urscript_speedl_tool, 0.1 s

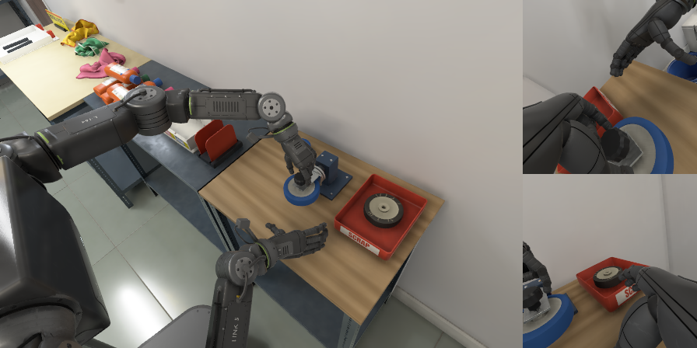R -10 644 385, 17 54 82, 99 -7 -16, 81, tips 13 -29 91, 18 107 92, 3 108 93, -10 108 90, -25 103 72. L 10 615 511, 0 100 0, -63 0 78, 32, tips 13 -9 104, 13 -69 105, 5 -37 61, -8 -34 53, -19 -34 48. Base. Camera 741, -11 75 65, 99 15 0

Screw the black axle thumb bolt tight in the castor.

speedl(in_tool([0.000, 0.000, 0.000, 0.00, 0.00, 0.00]), a=5) # right
rq_move(1) # right
set_thumb([0.000, 0.000, 0.000]) # right
set_index([0.000, 0.000, 0.000]) # right
set_middle([0.000, 0.000, 0.000]) # right
set_ring([0.000, 0.000, 0.000]) # right
set_little([0.000, 0.000, 0.000]) # right
speedl(in_tool([0.071, 0.043, -0.001, 0.00, 0.00, -0.40]), a=5) # left
rq_move(154) # left
set_thumb([0.000, 0.000, 0.000]) # left
set_index([0.000, 0.000, 0.000]) # left
set_middle([0.000, 0.000, 0.000]) # left
set_ring([0.000, 0.000, 0.000]) # left
set_little([0.000, 0.000, 0.000]) # left
set_base([0.000, 0.000, 0.00])
